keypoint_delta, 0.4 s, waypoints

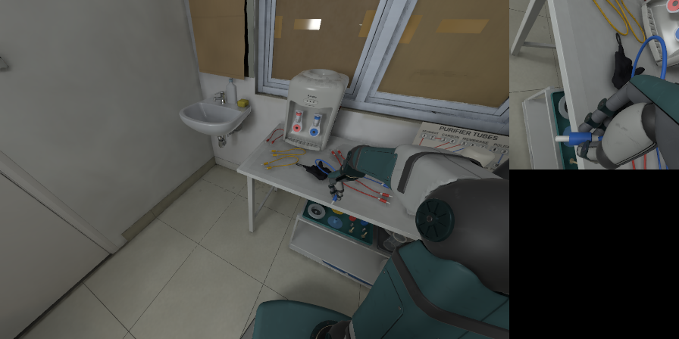R 327 529 439, 21 94 -26, -9 28 96, 7, tips 12 33 124, 23 55 126, 4 54 125. Base. Camera 1397, 0 66 75, 100 0 0

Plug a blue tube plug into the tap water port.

R553409504449500489460498475t504517495i498487495m500495497
